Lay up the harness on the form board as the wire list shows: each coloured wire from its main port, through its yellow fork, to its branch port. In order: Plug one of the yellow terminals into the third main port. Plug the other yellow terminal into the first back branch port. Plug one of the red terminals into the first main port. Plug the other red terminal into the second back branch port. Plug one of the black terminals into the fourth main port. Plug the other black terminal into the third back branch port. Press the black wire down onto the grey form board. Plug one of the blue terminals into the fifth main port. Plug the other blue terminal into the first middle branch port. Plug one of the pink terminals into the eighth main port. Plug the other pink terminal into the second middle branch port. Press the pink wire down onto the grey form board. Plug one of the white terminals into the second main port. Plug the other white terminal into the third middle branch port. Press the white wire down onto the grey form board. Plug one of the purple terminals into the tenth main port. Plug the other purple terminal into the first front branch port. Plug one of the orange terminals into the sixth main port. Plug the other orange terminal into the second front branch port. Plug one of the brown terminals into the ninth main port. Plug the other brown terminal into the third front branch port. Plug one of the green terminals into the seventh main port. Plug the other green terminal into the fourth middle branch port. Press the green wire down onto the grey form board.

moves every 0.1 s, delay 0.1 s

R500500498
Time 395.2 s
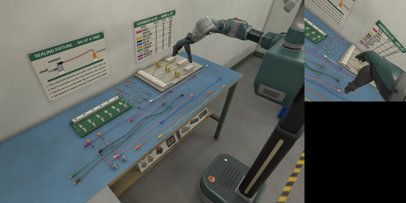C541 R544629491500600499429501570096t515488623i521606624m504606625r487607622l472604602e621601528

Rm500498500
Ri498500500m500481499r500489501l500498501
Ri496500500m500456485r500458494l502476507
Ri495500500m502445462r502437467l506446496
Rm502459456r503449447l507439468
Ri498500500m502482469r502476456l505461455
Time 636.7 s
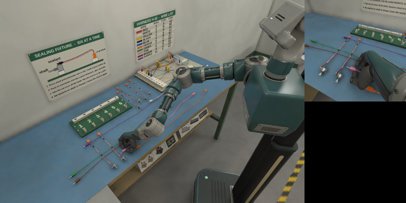C541 R465705391466587464428501569007t517531607i518563608m507543574r490540566l479539559e543639457

hold
R500500499
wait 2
R501499497
R501500495t500503500i500497500
Rt500505500i500495500
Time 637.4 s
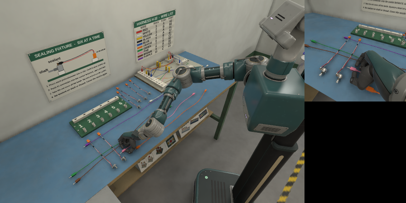C541 R465705390466587464428501569007t517531607i518563608m507543574r490540566l479539559e542638456

R500502498i500495500
Ri501494500
R501501499i501495500
R501501499500499500500t501501498i501496498
Rt501510493i502489492m500500498r500500498l500501498
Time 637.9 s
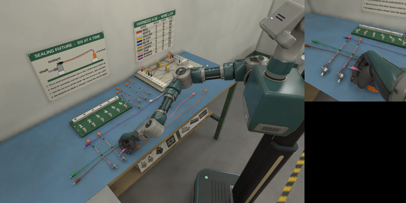C541 R465706390466587464428500569000t518535607i519557609m507543574r490540566l479539559e542639455

Rt503518487i504483486m500500497r500500497l501500497
Rt502516491i503485490m500500497l501500497
Rt501513493i503487493m500500497r500500497l501501497
Rt500510495i502490495m500500497r500500497l501500497
Rm500500497l500500498
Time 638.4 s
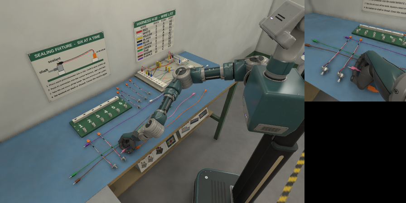C541 R465706389466587463427500568000t518535606i518556608m507543570r490540562l479540555e542639456

Rt501513493i503487492m500500497r500500497l500500498
R501492499t501511494i501489493m500500497l500500498
R501481499t501511495i501489494m500500497r499501497l500501498
R502470500t501510495i501490494m500500497e497483507
R505464500502498500500m500501498r500501498l500501499e497478509
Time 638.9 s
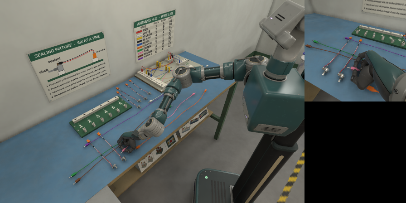C541 R465701389466587463427501569000t517536606i521556608m507544565r490541558l479540552e542636457

R513459501505492500500t502510495m500501498r500501498l500501499e498472514
R524455503509486499500m500501499e501467521
R533453505513481498500t502510495i501489493r500501499l500501499e504460526
R537452506514479498500t502513493i501487491r500501499e506457525
R538452505515478498500t503515492i502485490
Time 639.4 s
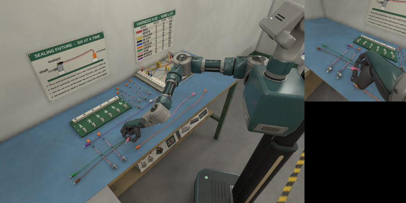C541 R476680391475592469415494552000t517536606i519556608m507545563r490542556l478542551e543618468

R539453505515479497500t503517490i503483488
R538452505515478497500t504519488i503481486
R538452505515478497500t504522486i504479484e515456517
R535456505514480498500e515459513
R530463503512484498500e513467510
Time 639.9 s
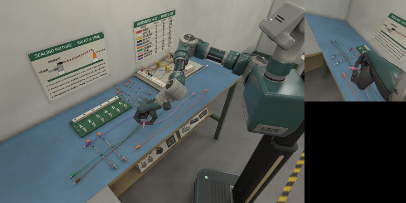C541 R495656395487598486402489515000t517536606i519556609m507545563r490543556l478542550e550597477

R519477501507489498500i505479483e509482506
R508490500503495499500
hold
Rt504518489i504483487m500501499r499501500
Rt503513493i503487491m500501498r499501499l500501499
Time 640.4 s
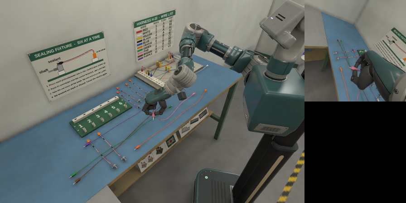C541 R501648396490599493400490501000t517536606i518556609m507545563r490543556l478542550e552592478

R501499498t502510495i502490493
Rm499500500
R501499498m500500501l500499501
hold
hold
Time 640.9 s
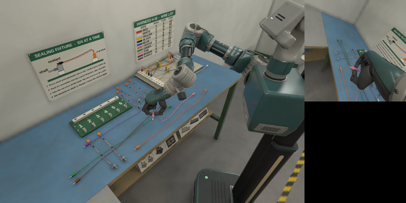C541 R501648396490599493400491502000t518535606i519556608m506546562r489543555l478542550e552592478

R501500498
B500499498
B501493490
B502483474
B504471455
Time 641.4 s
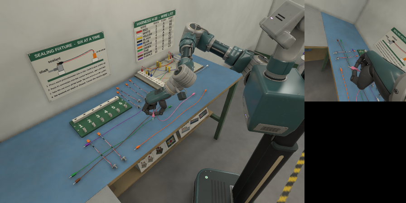C541 R502648398490599493400491503000t518536606i519556608m507546562r489543555l477542550e555592483

B504461440
B504456433
B504455433
B504461440
B504470453
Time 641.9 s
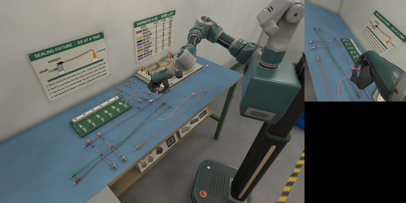C541 R510648445489599495403491524000t518536606i519556608m507546562r489543555l477542550e580592517

B502482472
hold
hold
hold
hold
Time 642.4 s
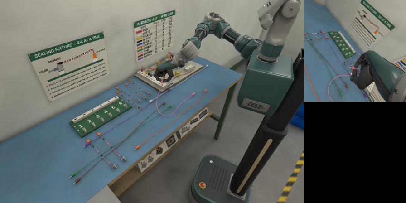C541 R514648458489599496405491530000t518536606i519555607m507546562r489543555l477542550e586592523

hold
hold
hold
hold
hold
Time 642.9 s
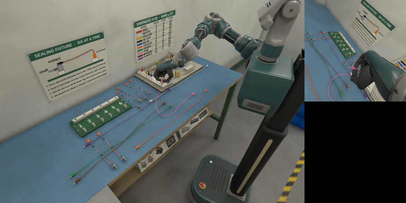C541 R514648459489599496405491531000t518536606i519555607m507546562r489543555l477542550e587592523

hold
hold
hold
hold
hold
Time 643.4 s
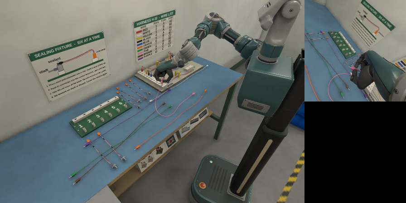C541 R514648459489599496405491531000t518536606i519555607m507546562r489543555l477542550e587592523

R502504515503497499500
R503508532507494498500
R505512548510492497500t501511495i502489494r500500501
R505514554511490497500e532506523
R505515557512489497500t501513493i502487492e535504522
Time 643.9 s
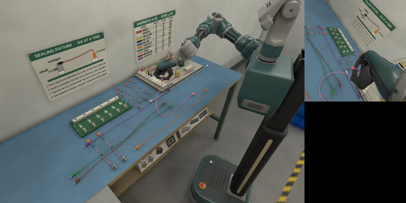C541 R516652473492600505403491521000t518536606i521555608m507546562r489543555l477542551e597594531

R504515558513489497500t502515491i501485489l501500500
R505514557513489497500t503517490i502483488
R505514558513489496500t504519488i504481486
R505515558513489496500t504522485i505480484e528505512
R505515557513489497500e526504510
